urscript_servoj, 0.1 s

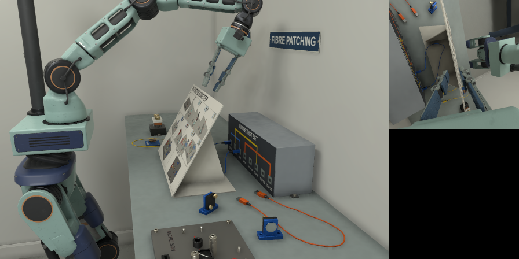R joints -13 46 -36 58 15 109 68, 512 -58 295, -48 -3 -88, -88 -5 48, 32. Torso joints 406. Base. Camera 226 -1198 460, 19 95 -27, 98 -20 -1
servoj([-0.2200, 0.8115, -0.6272, 1.0171, 0.2638, 1.9013, 1.1871])
rq_move(196)
set_torso([0.406])
set_base([0.000, 0.000, 0.0000])

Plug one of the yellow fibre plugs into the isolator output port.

servoj([-0.2798, 0.8178, -0.5974, 1.0115, 0.2490, 1.8398, 1.1573])
